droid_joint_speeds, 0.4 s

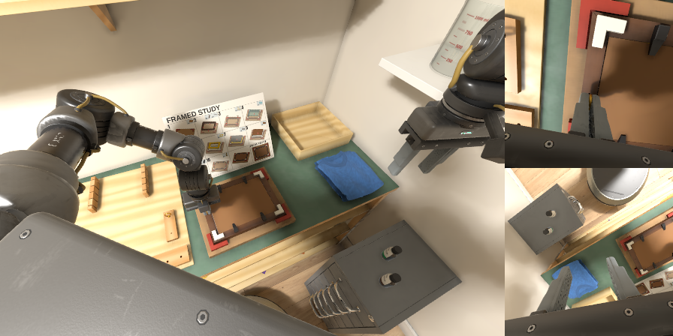R joints 132 24 -114 117 -67 32 157, 450 -170 462, 0 0 -100, -42 91 0, 50. L joints 73 44 -113 112 -61 -24 14, 389 298 75, 0 0 -100, 63 -78 0, 3. Torso joints 840. Base. Head 20 52. Camera 121 26 769, 58 21 -79, 34 -94 0

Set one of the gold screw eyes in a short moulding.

[0.00, 0.00, 0.00, 0.00, 0.00, 0.00, 0.00, 0.54, -0.05, -0.01, 0.00, -0.05, 0.05, -0.02, -0.05, 1.00, 0.000, 0.000, 0.000, 0.000, 0.00, 0.00]
